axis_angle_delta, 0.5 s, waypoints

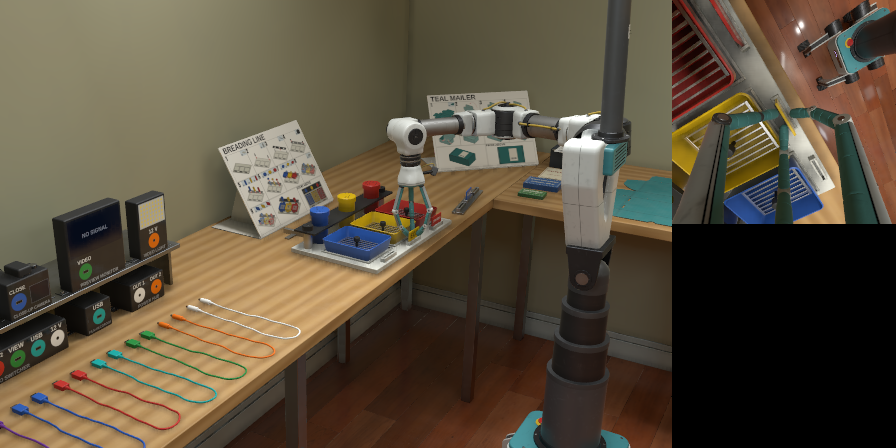R 537 -57 901, -8 1 -100, -48 87 4, 20, tips 0 -17 200, 15 8 200, -14 8 200. Base. Camera -470 2017 1794, 49 -80 -35, -85 -52 0

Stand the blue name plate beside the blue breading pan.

position: 0.4 -7.4 4.7; rotation: 0.29 -0.44 0.85 1.3; gripper: 2.0; thumb: 0.0 0.0 0.0; index: 0.0 0.0 0.0; middle: 0.0 -0.1 -0.1
base: 0.0 0.0 0.0
